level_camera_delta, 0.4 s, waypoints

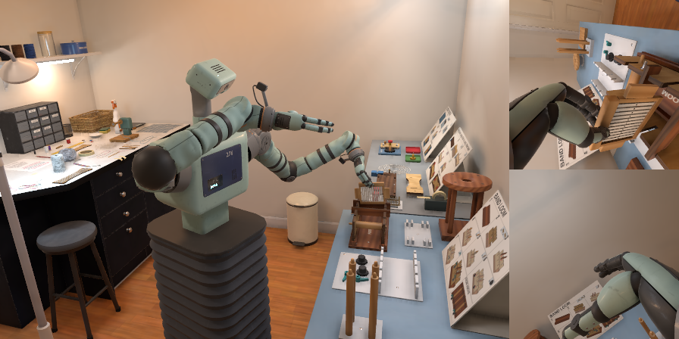R 148 235 1028, 82 22 52, 52 7 -85, 81, tips 13 -10 103, 18 89 104, 3 90 105. L 431 612 1513, 58 79 -20, 32 0 95, 7, tips 13 -26 104, 20 -46 106, 5 -47 105. Base. Camera 818, -2 33 94, 100 6 0

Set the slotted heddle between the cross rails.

R500500500 L498503496498497504493t502488496i498508497m500504498 B500500500
